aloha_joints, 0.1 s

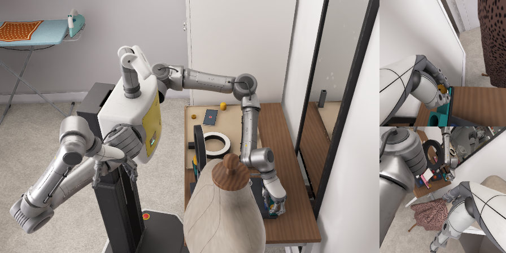R joints 125 146 -66 125 -46 113 158, 130 -427 570, -3 -22 -97, 76 63 -17, 104, tips 9 -10 133, 25 112 135, 7 113 135, -11 113 131. L joints 85 25 -100 91 50 -39 65, 651 -120 155, -3 0 -100, -72 69 3, 19, tips 15 -31 134, 26 -59 135, 7 -74 135, -11 -44 66. Torso joints 794. Base. Camera 588 -1190 1515, -19 73 -65, 98 22 -4
[1.476, 0.434, -1.752, 1.595, 0.871, -0.673, 1.131, 0.19, 0.015, -0.031, 0.134, 0.026, -0.059, 0.135, 0.007, -0.074, 0.135, -0.011, -0.044, 0.066, 2.174, 2.555, -1.148, 2.187, -0.807, 1.974, 2.764, 1.00, 0.009, -0.010, 0.133, 0.025, 0.112, 0.135, 0.007, 0.113, 0.135, -0.011, 0.113, 0.131, 0.794, 0.000, 0.000, 0.000]

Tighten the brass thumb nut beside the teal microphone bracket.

[1.425, 0.371, -1.686, 1.609, 0.729, -1.027, 1.563, 0.22, 0.015, -0.029, 0.134, 0.026, -0.062, 0.135, 0.007, -0.075, 0.135, -0.011, -0.044, 0.066, 2.176, 2.559, -1.151, 2.191, -0.809, 1.973, 2.762, 1.00, 0.009, -0.010, 0.133, 0.025, 0.112, 0.135, 0.007, 0.113, 0.135, -0.011, 0.113, 0.131, 0.795, 0.000, 0.000, 0.000]
